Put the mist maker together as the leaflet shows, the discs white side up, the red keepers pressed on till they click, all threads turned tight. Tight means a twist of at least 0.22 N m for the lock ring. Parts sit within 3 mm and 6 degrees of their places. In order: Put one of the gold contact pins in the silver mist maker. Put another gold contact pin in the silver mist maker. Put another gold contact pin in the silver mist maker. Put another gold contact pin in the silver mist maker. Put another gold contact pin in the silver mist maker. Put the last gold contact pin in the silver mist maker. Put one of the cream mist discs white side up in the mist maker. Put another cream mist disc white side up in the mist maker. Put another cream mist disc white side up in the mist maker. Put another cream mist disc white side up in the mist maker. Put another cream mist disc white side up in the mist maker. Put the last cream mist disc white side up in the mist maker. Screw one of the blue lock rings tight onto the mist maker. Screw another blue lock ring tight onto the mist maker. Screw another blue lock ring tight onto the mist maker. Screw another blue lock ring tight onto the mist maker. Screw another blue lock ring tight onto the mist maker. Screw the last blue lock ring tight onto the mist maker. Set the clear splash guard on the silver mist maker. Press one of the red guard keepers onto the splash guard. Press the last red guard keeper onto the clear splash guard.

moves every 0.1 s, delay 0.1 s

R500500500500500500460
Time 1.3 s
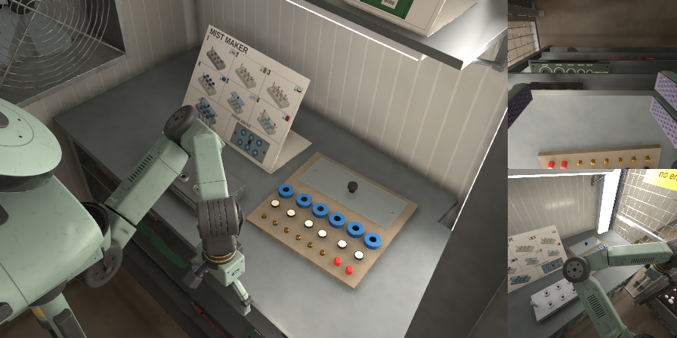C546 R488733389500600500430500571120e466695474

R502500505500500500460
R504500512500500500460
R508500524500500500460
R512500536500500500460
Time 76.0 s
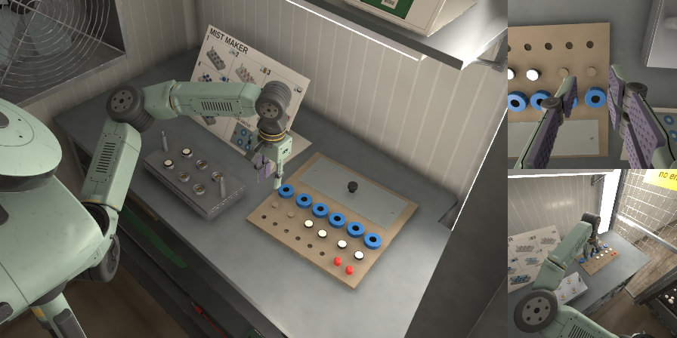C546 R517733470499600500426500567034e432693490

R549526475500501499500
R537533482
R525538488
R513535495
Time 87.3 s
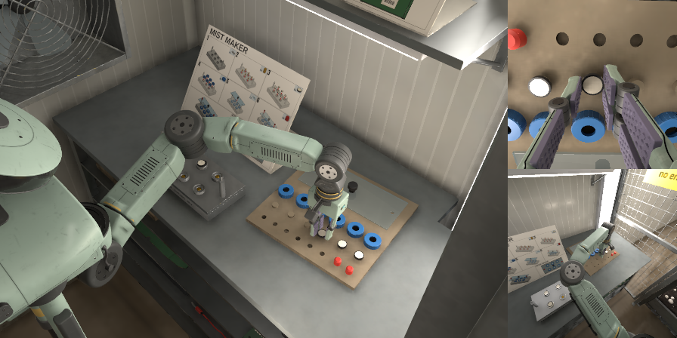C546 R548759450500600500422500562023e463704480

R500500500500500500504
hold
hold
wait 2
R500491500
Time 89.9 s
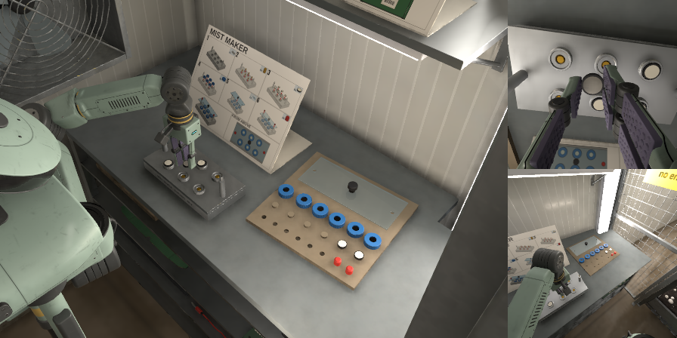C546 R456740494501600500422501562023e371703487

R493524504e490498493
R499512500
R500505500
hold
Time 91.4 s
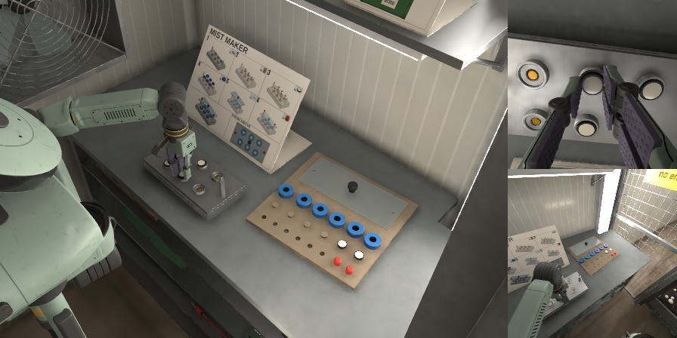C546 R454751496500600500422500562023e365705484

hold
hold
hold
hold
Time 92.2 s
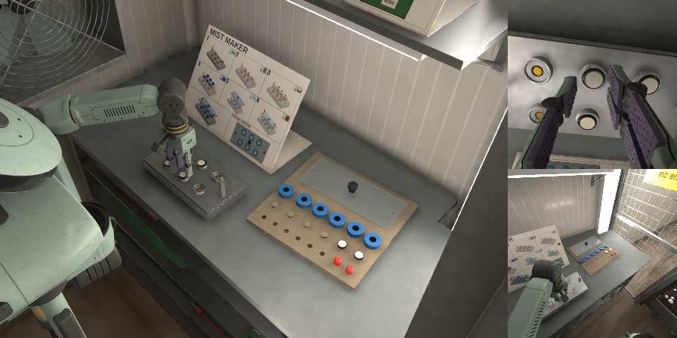C546 R454747496500600500422500562034e366704484

R531461484
R544467477e543469506
R554479472e552474509
R560486469e562490516
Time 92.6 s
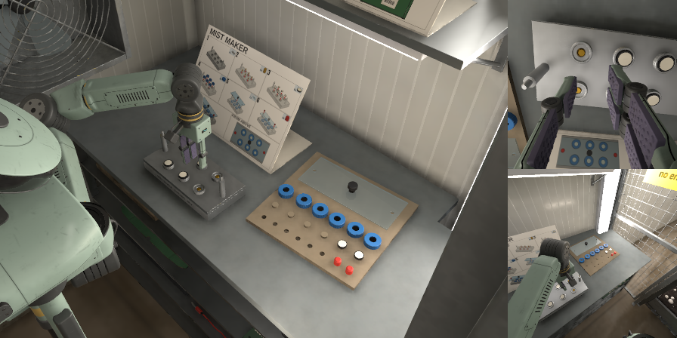C546 R468732489500600500422500562034e377694485

R562494468e565496515
R562499468e568503513
R561500468e568503507
R562501467
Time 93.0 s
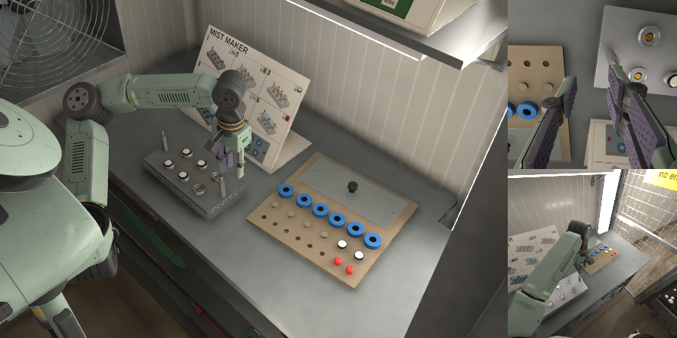C546 R493730476499600500422500562034e404690491

R563501468
R563501468e568505489
R562502468e568511486
R563505468
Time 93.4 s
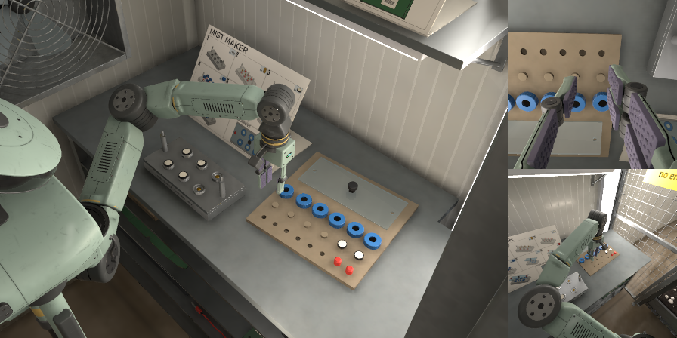C546 R519730463499600500422500562034e432690489

R561509469
R560513469
R558520471
R553528474
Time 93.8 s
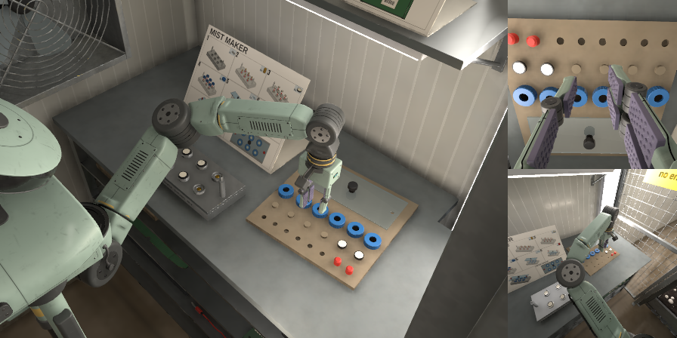C546 R544734449499600499422500562034e458694479

R542536480
R530542487
R517539494
R507529498
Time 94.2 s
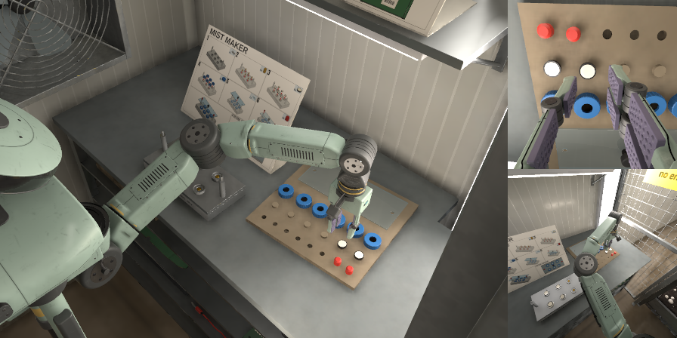C546 R559748442499600500422500562034e474702469

R501516501
hold
hold
hold
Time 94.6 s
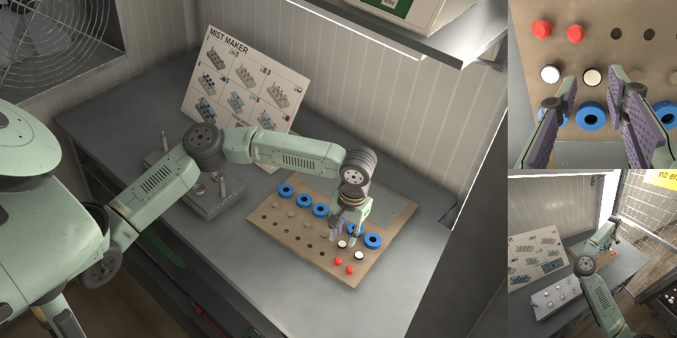C546 R560754442500600500422500562034e475705470

R500505500
R500509500
R500511500
R500509500
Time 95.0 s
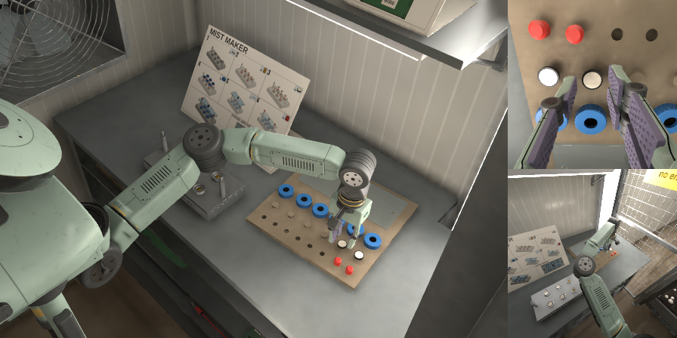C546 R560756442500600500422500562034e475706471

R500506500
R500504500
R500503500
hold
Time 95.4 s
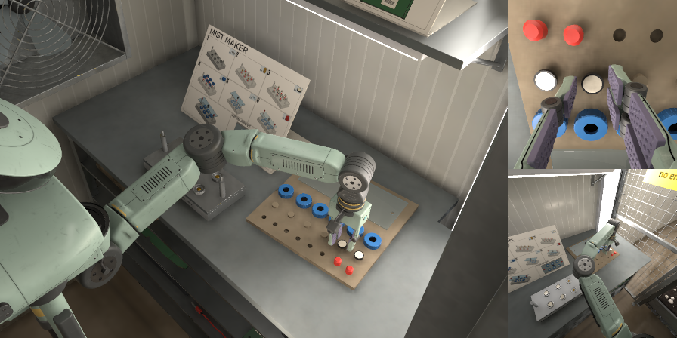C546 R560759441500600500422500562034e475707471

hold
R500500500500500500484
hold
hold
hold
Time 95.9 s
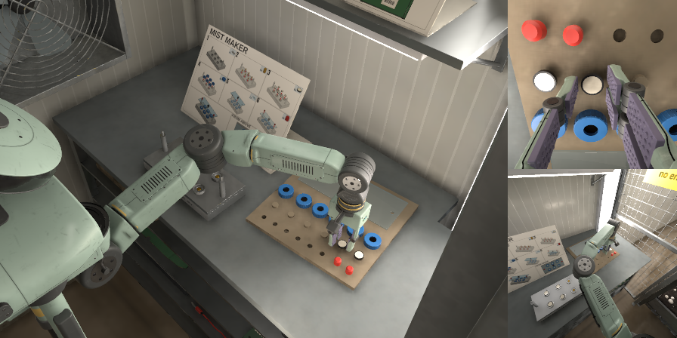C546 R560759442500600500422500562028e475708471

hold
hold
R500500500500500500493
R500500500500500500504
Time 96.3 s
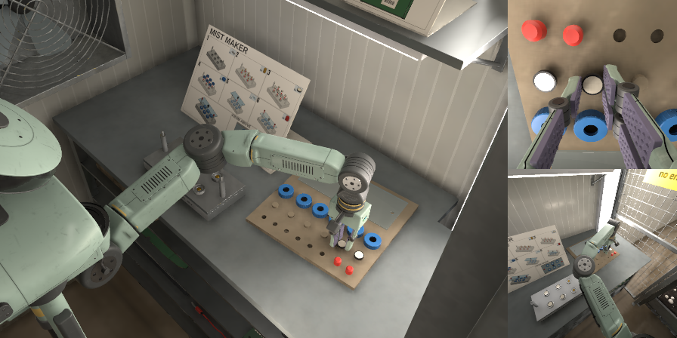C546 R560759442500600500422500562023e475708471

hold
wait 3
R500491500
R498480501
R493467504
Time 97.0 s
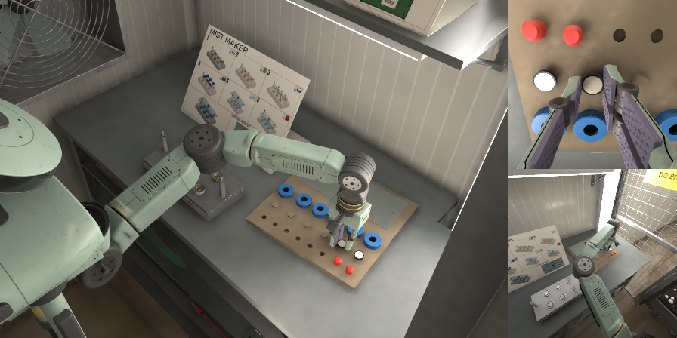C546 R560758442500600500422500562023e475707471

R487461509
R477460516
R467463522
R457469529
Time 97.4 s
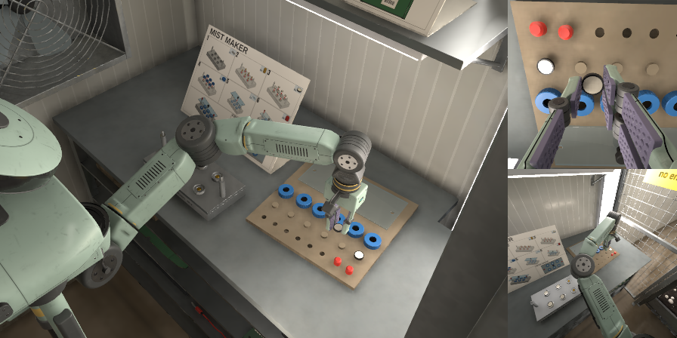C546 R555743445501600500422500562023e470700473

R449475535
R444482538
R443487538
R443492538e442496523
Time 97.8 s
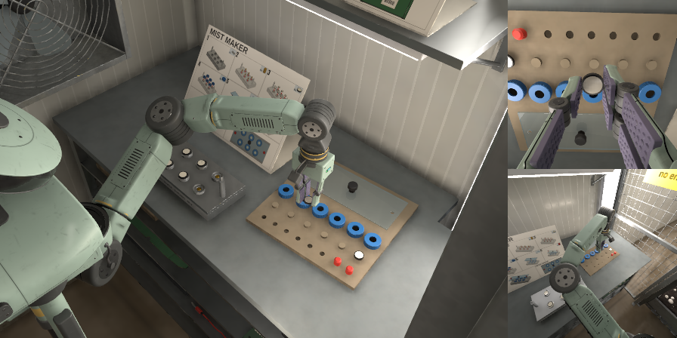C546 R535733458501600500422501562023e451695484

R441495540
R442498540
R442500540
R441501539
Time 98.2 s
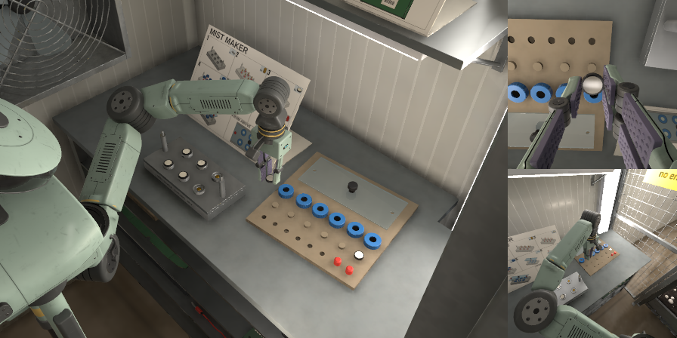C546 R511730474501600500422501562023e426694492

R442502539
R447511536
R454522532e452514500
R466534523e458507496
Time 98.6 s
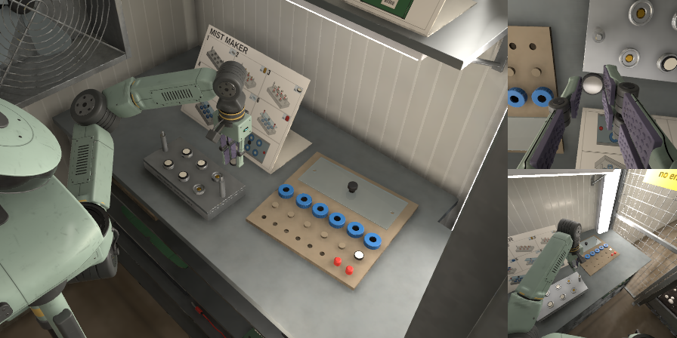C546 R488731489501600500422501562023e403700495

R478541515e470507496
R490536507
R496526503
R499512500
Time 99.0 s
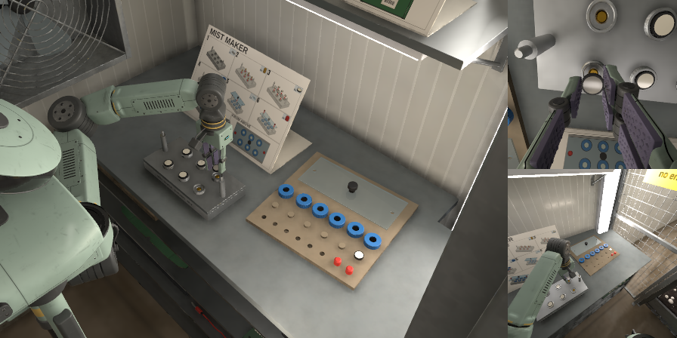C546 R478746496500600500422500562023e390704494

hold
R500501500
hold
hold
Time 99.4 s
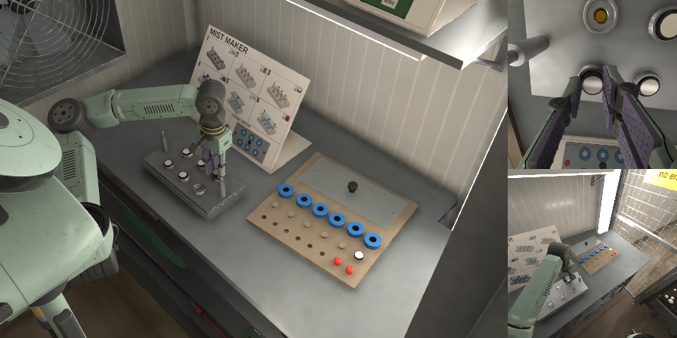C546 R478749496500600500422500562023e389706495

R500501500
R500503500
R500505500
R500505500
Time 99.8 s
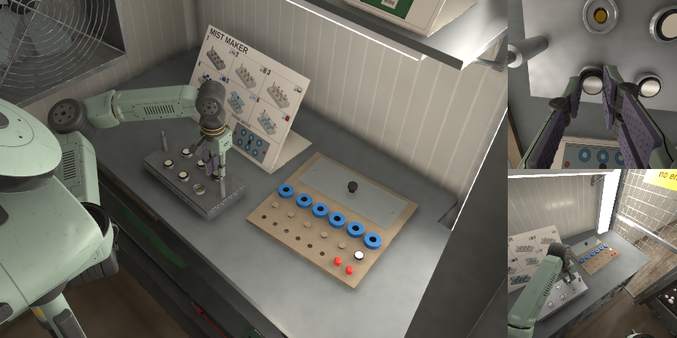C546 R478750496500600500422500562023e389706495

R500503499
hold
R500500500
hold
R500500500500500500511
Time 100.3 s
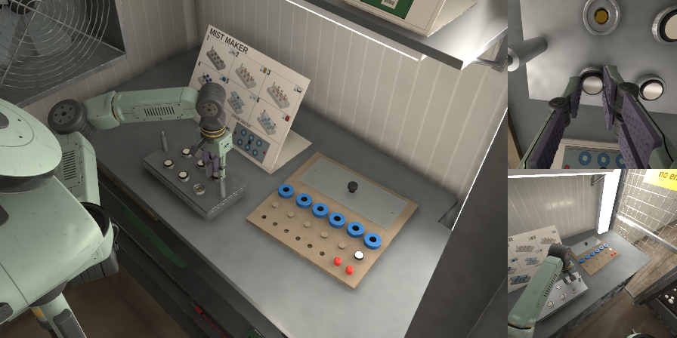C546 R478751496500600500422500562023e389707495

hold
hold
hold
R500498500
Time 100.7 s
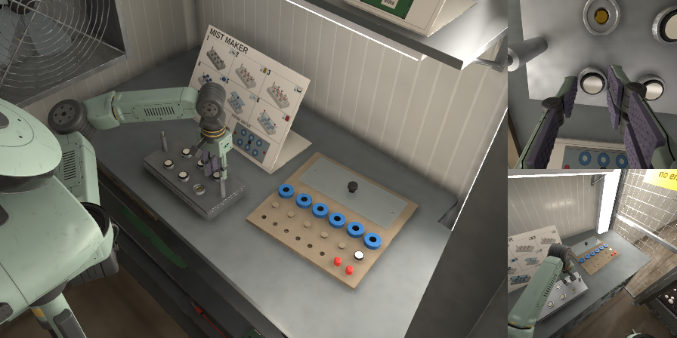C546 R478751496500600500422500562034e389707495

R500491500
R501481500
R505467497
R511457493
